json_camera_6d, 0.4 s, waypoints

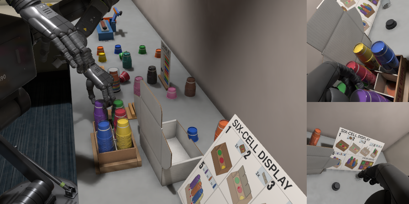R -212 -98 725, 0 84 54, 94 18 -28, 96, tips 15 -12 123, 21 106 124, 4 106 125, -13 107 122, -28 104 102. L -184 5 1065, 0 84 54, -86 -28 43, 36, tips 15 -16 124, 24 -68 125, 6 -68 125, -10 -43 56, -22 -42 51. Base. Camera 745, 0 -84 -54
{"right": {"position": [-0.212, -0.098, 0.725], "rotation": [0.338, -0.503, 0.795, 0.941, 0.183, -0.284], "gripper": 0.096, "thumb": [0.015, -0.012, 0.123], "index": [0.021, 0.106, 0.124], "middle": [0.004, 0.106, 0.125], "ring": [-0.013, 0.107, 0.122], "little": [-0.028, 0.104, 0.102]}, "left": {"position": [-0.184, 0.005, 1.065], "rotation": [-0.508, 0.460, -0.728, -0.861, -0.275, 0.427], "gripper": 0.036, "thumb": [0.015, -0.016, 0.124], "index": [0.024, -0.068, 0.125], "middle": [0.006, -0.068, 0.125], "ring": [-0.010, -0.043, 0.056], "little": [-0.022, -0.042, 0.051]}, "base": [0.000, 0.000, 0.000]}

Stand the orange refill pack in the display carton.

{"right": {"position": [-0.213, -0.097, 0.724], "rotation": [0.338, -0.503, 0.796, 0.941, 0.182, -0.285], "gripper": 0.096, "thumb": [0.015, -0.012, 0.123], "index": [0.021, 0.106, 0.124], "middle": [0.004, 0.106, 0.125], "ring": [-0.013, 0.107, 0.122], "little": [-0.028, 0.104, 0.102]}, "left": {"position": [-0.160, -0.055, 1.077], "rotation": [-0.499, 0.464, -0.732, -0.866, -0.272, 0.418], "gripper": 0.058, "thumb": [0.015, -0.007, 0.124], "index": [0.024, -0.083, 0.125], "middle": [0.006, -0.083, 0.125], "ring": [-0.010, -0.041, 0.059], "little": [-0.022, -0.041, 0.053]}, "base": [0.000, 0.000, 0.000]}
